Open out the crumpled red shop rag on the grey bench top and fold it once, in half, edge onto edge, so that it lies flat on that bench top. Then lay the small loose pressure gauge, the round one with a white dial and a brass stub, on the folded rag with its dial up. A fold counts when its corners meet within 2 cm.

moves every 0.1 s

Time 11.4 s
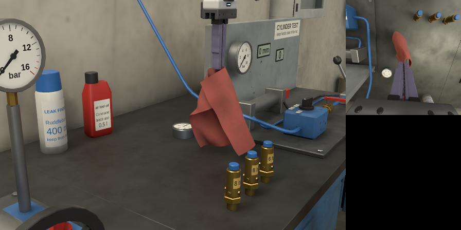C516 R521539464500600500440500420002e579469420

R479513493
R471511491
R470508491
R470507490
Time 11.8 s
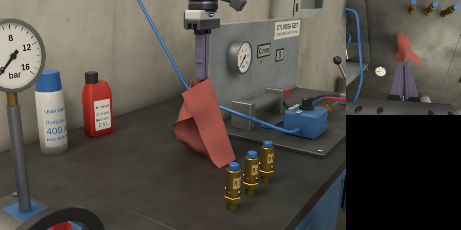C516 R510544461500600500440500420002e571472422

R470507490
R470506491
R471506491
R471506491
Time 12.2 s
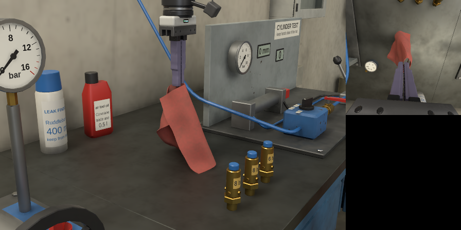C516 R497547457500600500440500420002e561476423

R471506491
R475505491
R480504493
R489502497
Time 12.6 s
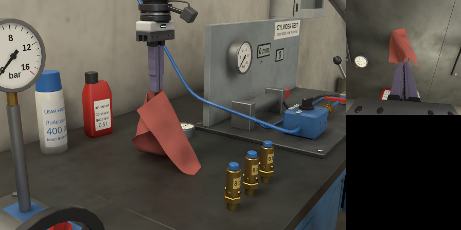C516 R486549453500600500440500420002e553481424

hold
R500499500
hold
hold
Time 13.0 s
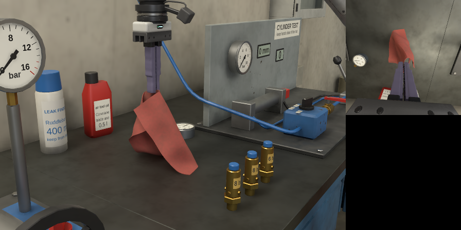C516 R485549453500600500440500420002e552481424

R500500500
hold
hold
hold
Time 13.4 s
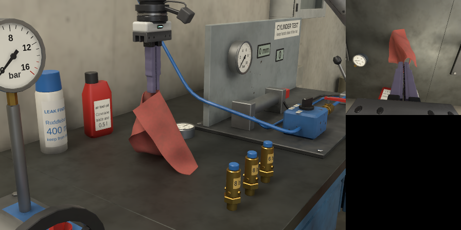C516 R485549453500600500440500420002e552481424

hold
hold
hold
hold
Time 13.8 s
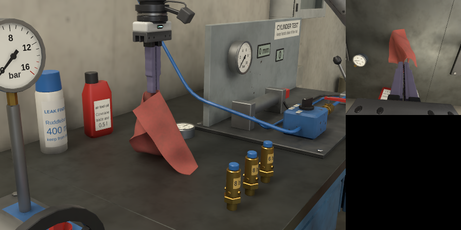C516 R485549453500600500440500420002e552481424

hold
hold
hold
hold
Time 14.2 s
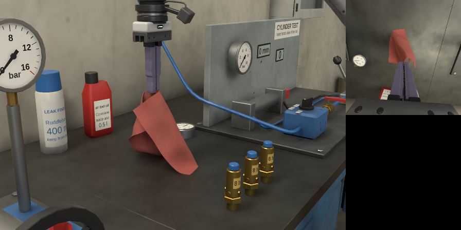C516 R485549453500600500440500420002e552481424

hold
hold
hold
R495503494500502500500
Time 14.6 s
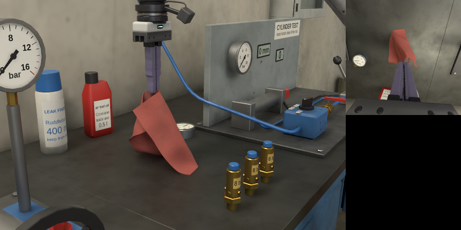C516 R485549453500600500440500420002e552481424

R491507488500503500500
R488511484500504500500
R486513481499506500500
R485514479499506500500
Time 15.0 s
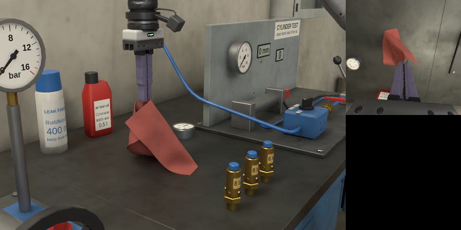C516 R480553446500600500434500425002e548483421

R487515480500506501500
R488516481500507501500
R489516481499507500500
R491514484499506500500
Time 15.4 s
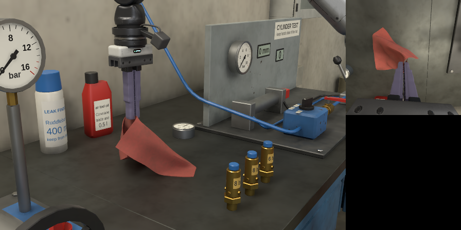C516 R475560437500600500427500432002e544486418

R493511487500504500500
R496506493
hold
hold
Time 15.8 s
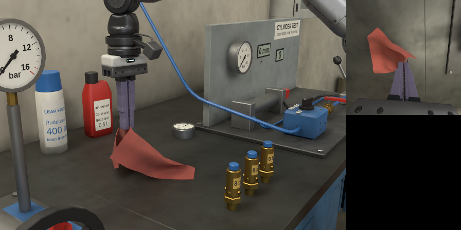C516 R473563433500600500425500434002e543487417

R500500500500501500500
hold
hold
hold
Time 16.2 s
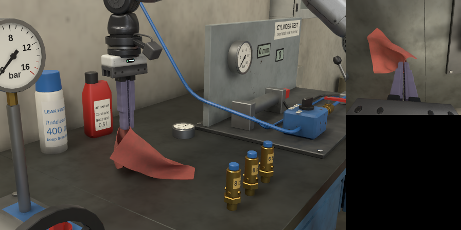C516 R473563433500600500424500435002e543487417

hold
hold
hold
hold
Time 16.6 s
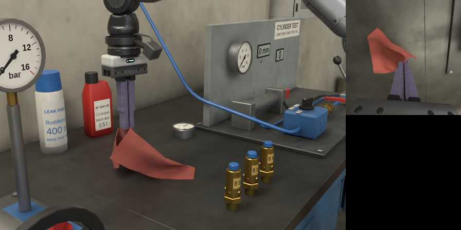C516 R473563433500600500424500435002e542487417

hold
hold
hold
hold
hold
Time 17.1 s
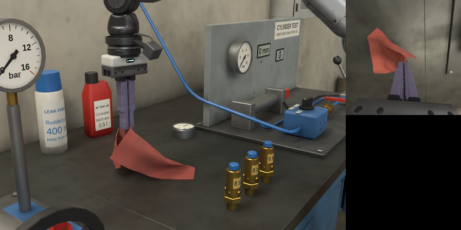C516 R473563433500600500424500435002e543487417

hold
R501501500
R504506499500501500500
R508512496500502500500
R512516494500503501500
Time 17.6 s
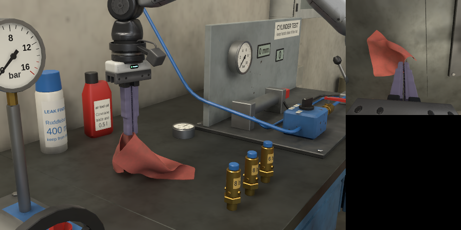C516 R475567432500600500423500436002e544486416

R516519492
R517518491500501500500
R518517490
R516514492
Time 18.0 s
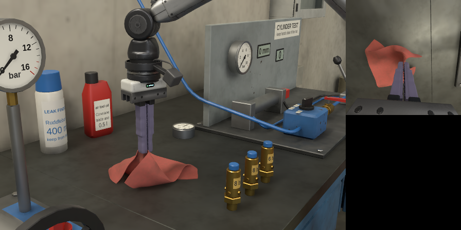C516 R483575428500600500422500437002e548484414

R512510494
R506505496
hold
hold
hold
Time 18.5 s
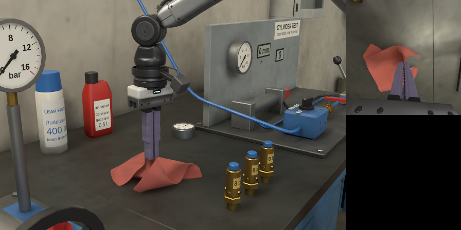C516 R485577427500600500422500437002e550483414

R497504496500496500500
R494508492500492500500
R490512488500488500500
R487514485500486500500
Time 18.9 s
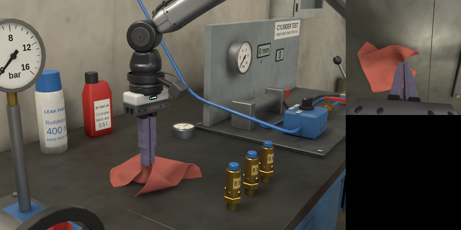C516 R483580424500600500430500429002e547485412

R486515483500486500500
R485514483499487500500
R482513482499489500500
R481511482500491501500
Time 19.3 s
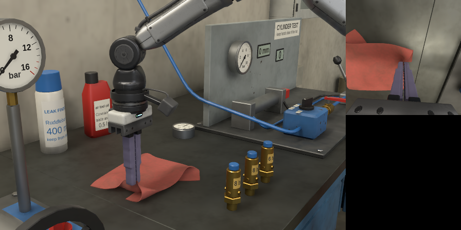C516 R476586416501600500445500417002e540490409

R482508484500493501500
R484507487500495500500
R491506492
hold
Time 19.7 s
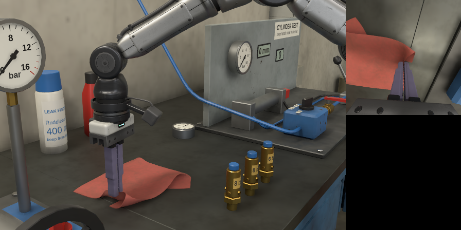C516 R469588411500600501452500412002e535494407

hold
R501503500
R501502500
R498497503500499500500
R494492507
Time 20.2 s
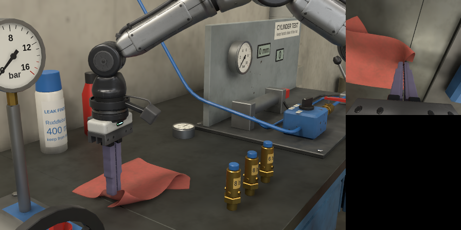C516 R468587411500600500453500412002e535494407

R489489511500498500500
R486489513
R485493515500499500500
R484497516
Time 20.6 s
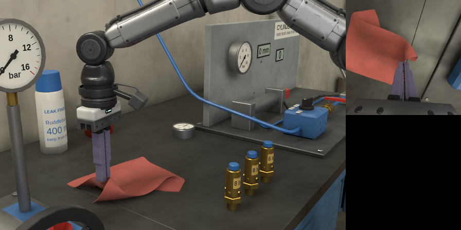C516 R462583417500600500454500411002e532497410

R485500514
R488500511
R494500506
hold
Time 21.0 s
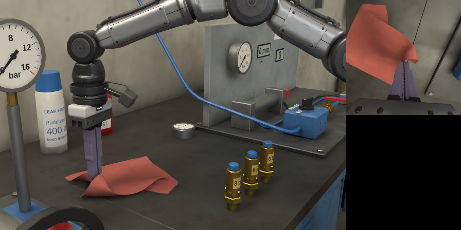C516 R458584421500600500454500411002e528502412

hold
R500500500
R500499500500499500500
R500494500500497500500
R500487501500494500500
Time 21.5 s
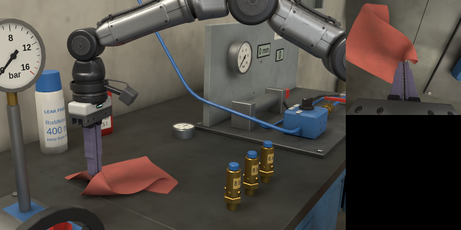C516 R458582421500600500457500410002e528501412

R500480501500490500500
R501477501500488500500
R501480500500490500500
R500485500500493500500
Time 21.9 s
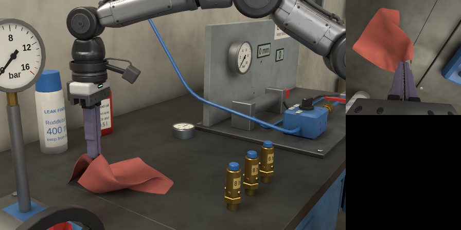C516 R458573421499600500471500404002e530499412

R500493500500496499500
hold
hold
R500499500
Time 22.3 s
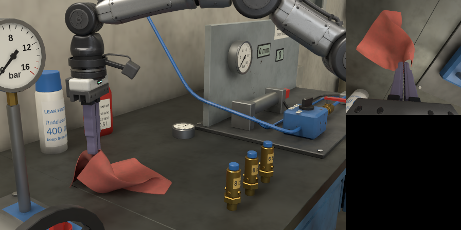C516 R458572421500600500474500404002e530499412

hold
hold
hold
hold
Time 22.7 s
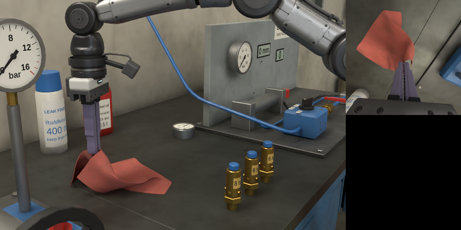C516 R458571421500600500474500404002e530499412

hold
hold
hold
hold
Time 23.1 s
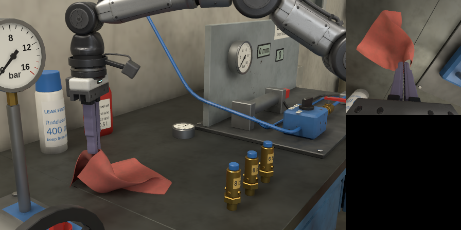C516 R458571421500600500474500404002e530499412

hold
hold
hold
R503491502500501501500
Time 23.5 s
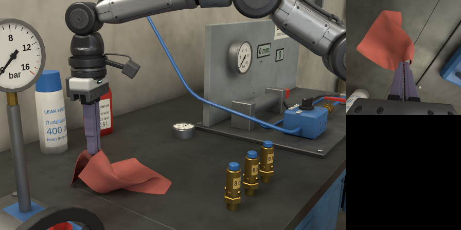C516 R458571421500600500473500404002e530499412

R507481505500503501500
R512469508500506500500
R515461509500508499500
R517456510500509499500
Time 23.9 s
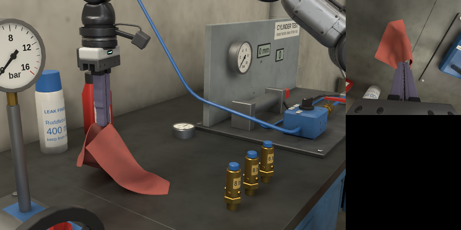C516 R464556425500600500464500407002e535493413

R519455511500509499500
R522457514500509500500
R526463517500509500500
R532473521500507500500
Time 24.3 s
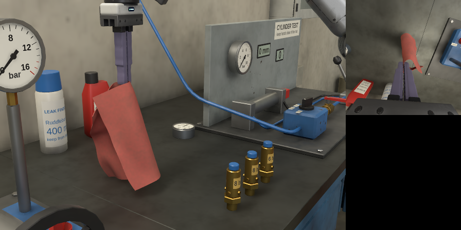C516 R475538432500600500452500412002e544485415

R538485525500504499500
R541494528500503499500
R542499529500503500500
R542501529500503500500
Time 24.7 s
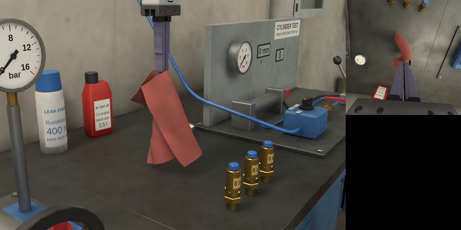C516 R493536445500600499447499415002e559476418

R542500529501503500500
R542500529501503499500
R541500529500503499500
R541501529500503500500
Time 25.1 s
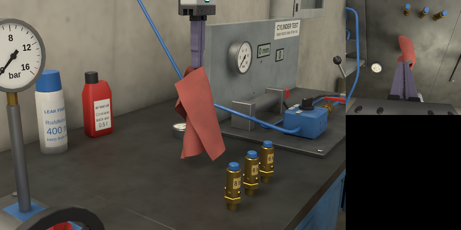C516 R511536458500600499444499417002e572471420

R542501528500503500500
R540500527501503499500
R537500525501502499500
R529501520500502499500
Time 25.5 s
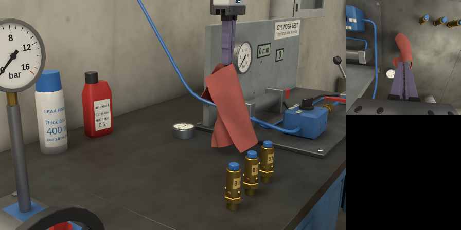C516 R528536469500600500441500419002e581469420

R519500514
R509500507
hold
R500500500
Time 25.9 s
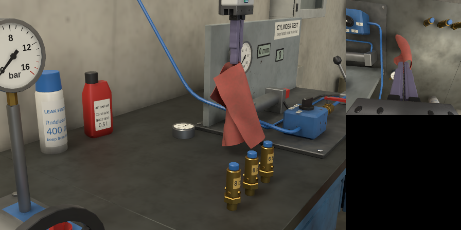C516 R532536472500600500440500420002e583469421

hold
hold
hold
hold
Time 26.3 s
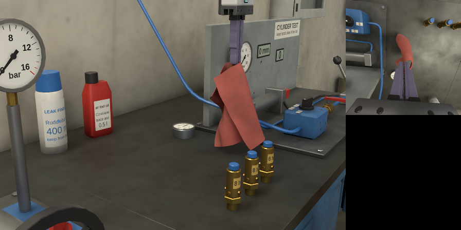C516 R532536472500600500440500420002e583469421

R500500500500501500500
hold
hold
hold
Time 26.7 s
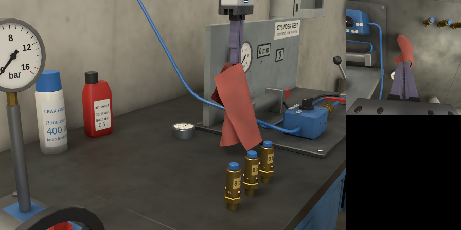C516 R532536472500600500440500420002e583469421

hold
hold
hold
hold
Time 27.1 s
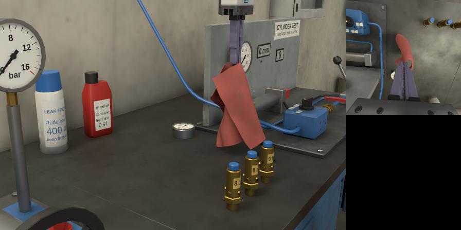C516 R532536472500600500440500420002e583469421

hold
hold
hold
hold
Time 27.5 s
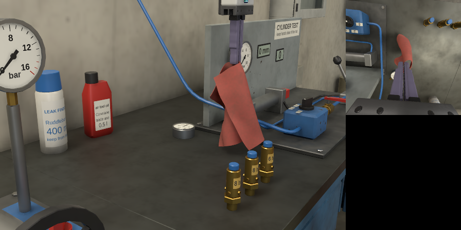C516 R532536472500600500439500420002e583469421

hold
hold
hold
hold
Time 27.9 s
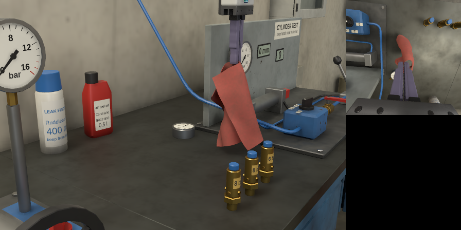C516 R532536472500600500440500420002e583469421

hold
hold
hold
hold
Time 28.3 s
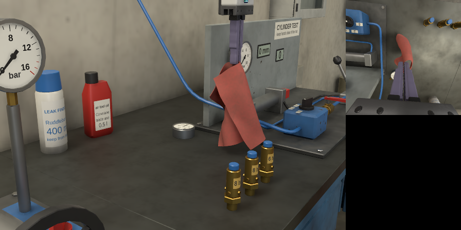C516 R532536472500600500440500420002e583469421

hold
hold
hold
hold
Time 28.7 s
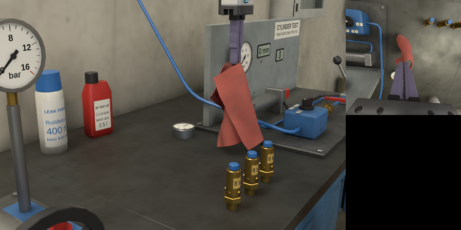C516 R532536472500600500440500420002e583469421

hold
hold
hold
hold
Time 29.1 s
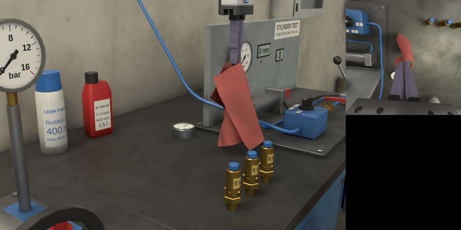C516 R532536472500600500439500420002e583469421

hold
hold
hold
hold
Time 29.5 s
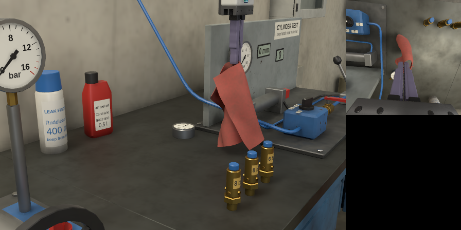C516 R532536472500600500440500420002e583469421

hold
hold
hold
hold
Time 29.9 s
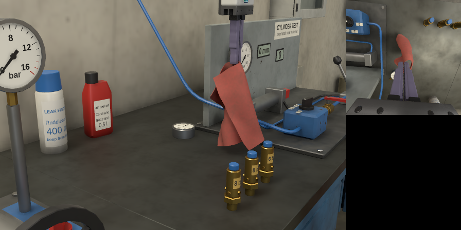C516 R532536472500600500439500420002e583469421

hold
hold
hold
hold
hold
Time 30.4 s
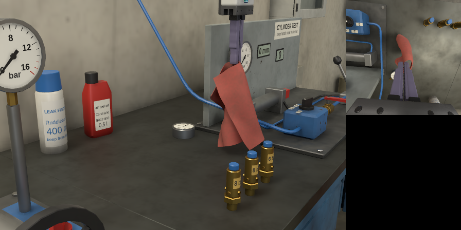C516 R532536472500600500439500420002e583469421

hold
R494506497
R487512493
R481514490
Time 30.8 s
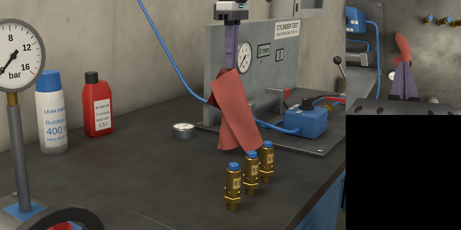C516 R528540470501600500439500420002e581469421

R477512488500500501500
R474510487
R474509487
R474509486
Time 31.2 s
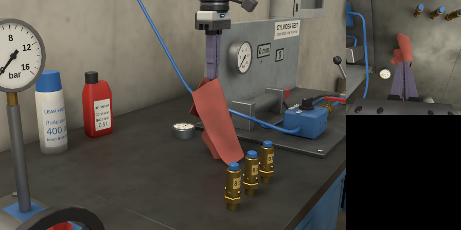C516 R517545464500600500440500420002e576471422

R474508485
R475507485
R476507484
R476507482
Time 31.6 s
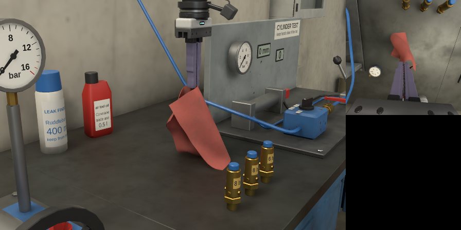C516 R506548457500600500440500420002e569473421

R477506480
R480505478
R482504477
R484503480
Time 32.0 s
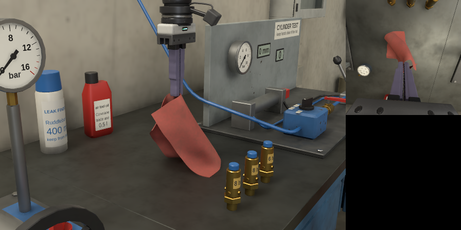C516 R497550447500600500440500420002e564475419

R488503484
R494501491
R498500498
hold
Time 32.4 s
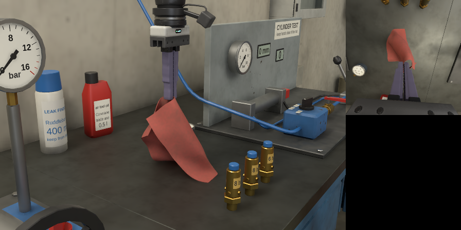C516 R495551444500600500440500420002e562475418

R500500500
hold
hold
hold
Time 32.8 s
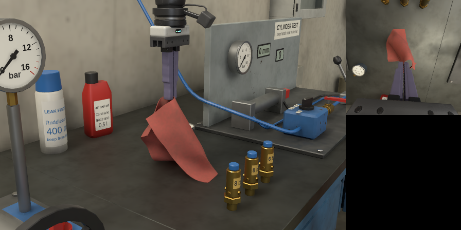C516 R495551444500600500440500420002e562475418

hold
hold
hold
hold
R493504497500502500500
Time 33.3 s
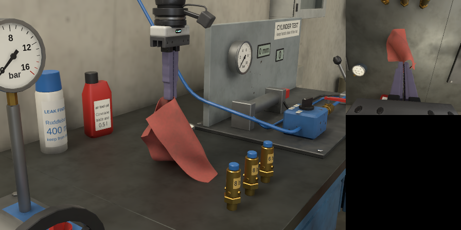C516 R494551444500600500439500421002e562475418

R486508493500504500500
R481512491500505500500
R479514490500505500500
R478515489500505500500
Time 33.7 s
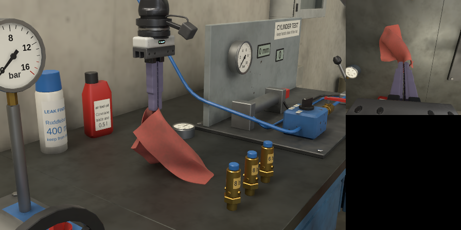C516 R486556439500600500434500425002e555479418

R478516489500505500500
R479517489500505500500
R481517490500505501500
R483515491500505501500
